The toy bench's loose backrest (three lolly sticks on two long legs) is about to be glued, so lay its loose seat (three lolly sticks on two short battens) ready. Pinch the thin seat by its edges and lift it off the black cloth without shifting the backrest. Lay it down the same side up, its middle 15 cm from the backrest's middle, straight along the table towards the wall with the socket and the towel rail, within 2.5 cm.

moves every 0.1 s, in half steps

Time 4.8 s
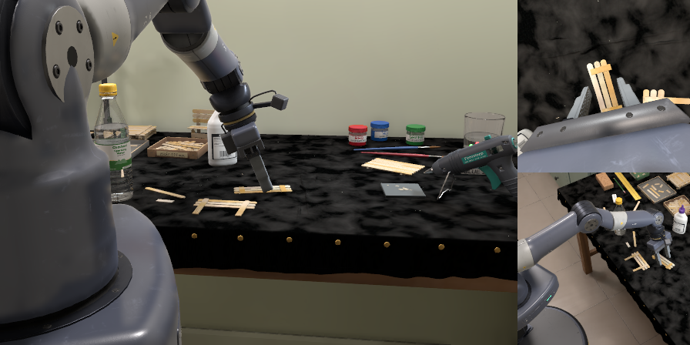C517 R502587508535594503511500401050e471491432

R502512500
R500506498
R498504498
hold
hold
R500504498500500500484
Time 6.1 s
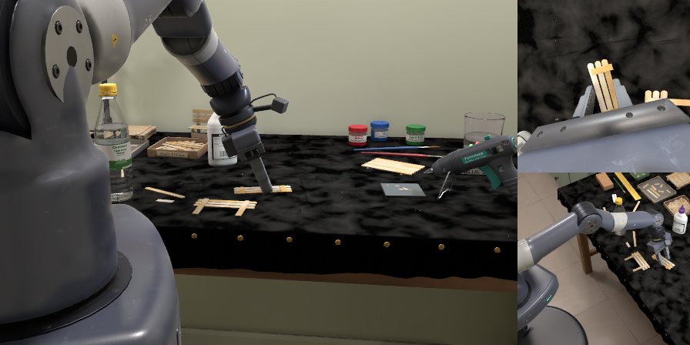C517 R502587508535593504511500401036e471493432

R501480496
R503462494
R503452490
R506452489
R506464487
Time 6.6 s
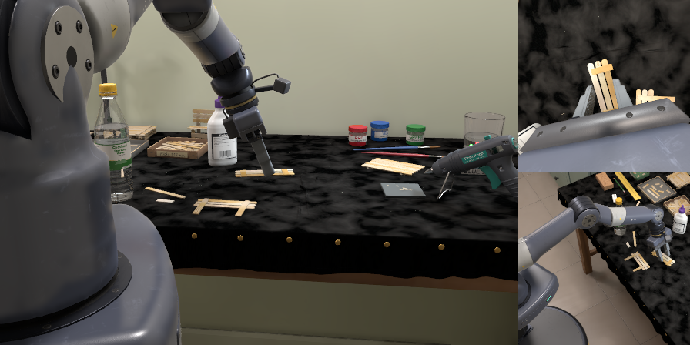C517 R503578507535593504511500401036e471484430

R505480491
hold
hold
hold
R511496479
R524492461
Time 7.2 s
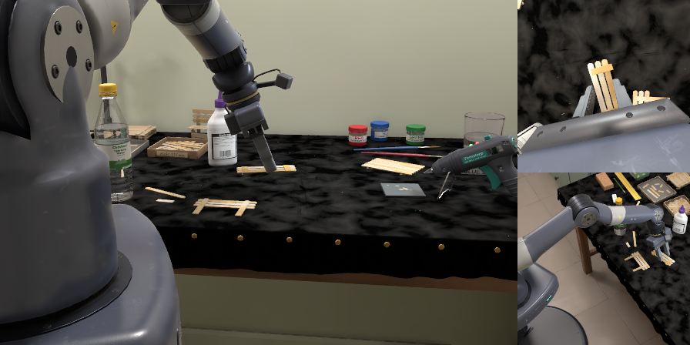C517 R505576504535593504511500401036e472480428

R535490444
R540494433
R548502424
R550512423
R542526433
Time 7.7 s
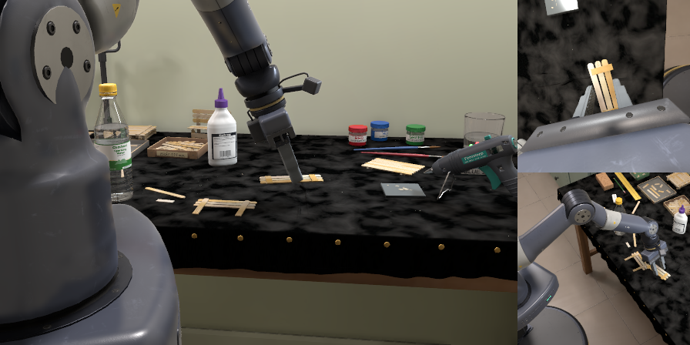C517 R517576487535593504511500401036e479467421

R532536450
R519540468
R509538481
R503528490
R503518496
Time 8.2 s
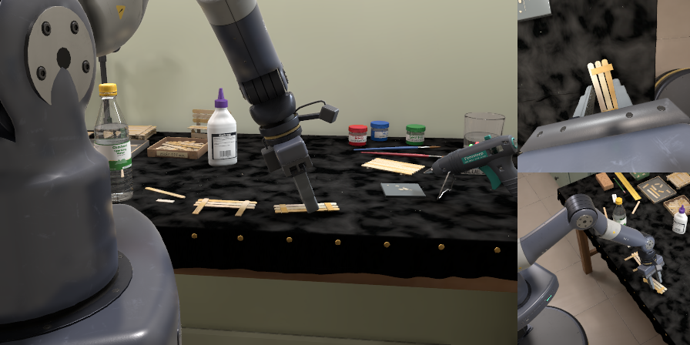C517 R522586479535593504511500401036e483469421

R500508498
R500504498
hold
hold
R498500498500500500516
R498498498
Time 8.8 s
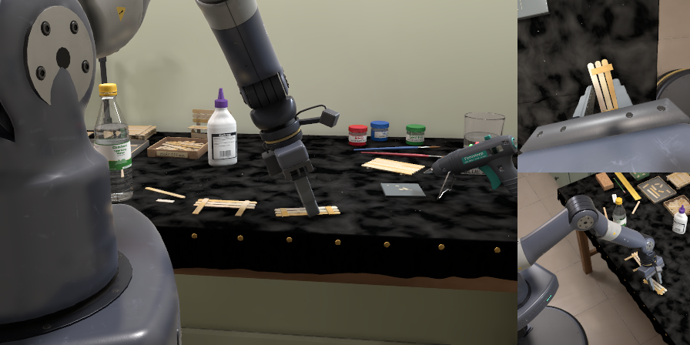C517 R522587479536593504511500401037e484470421

hold
R500496500
R498484498
R496470497
R490452497
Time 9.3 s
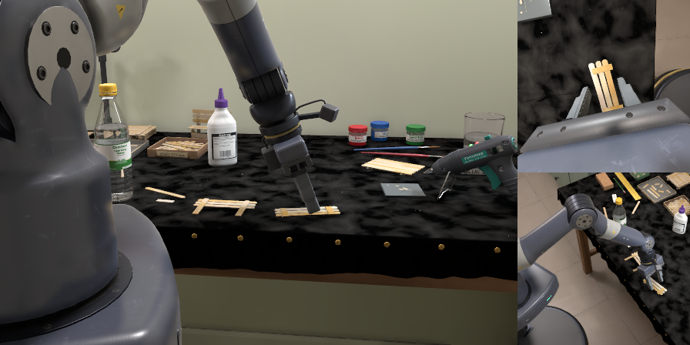C517 R522584479535593504511500401052e483468420

R484434498
R472420496
R462418494
R464430495
R475452494
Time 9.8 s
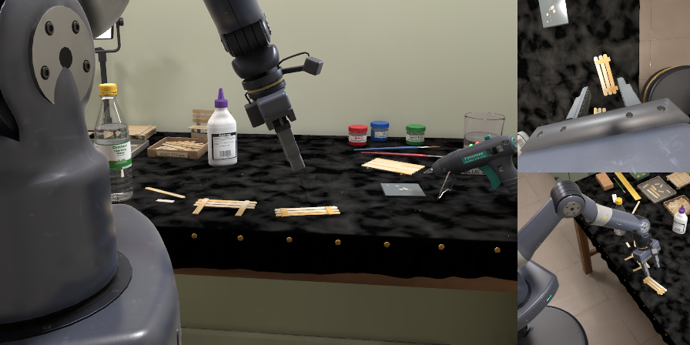C517 R514565478536593504511500401052e477454413

R486476496
hold
hold
hold
hold
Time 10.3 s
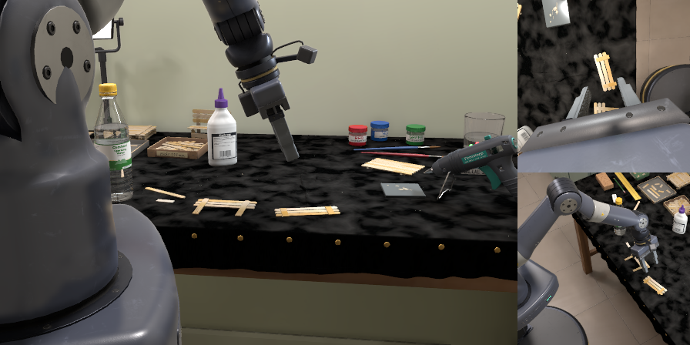C517 R512562478535593504511500401052e476452412

hold
hold
hold
hold
hold
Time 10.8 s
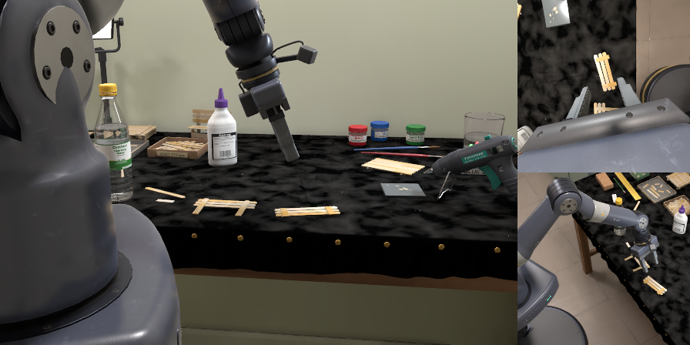C517 R513562478535593504511500401052e476452412

done
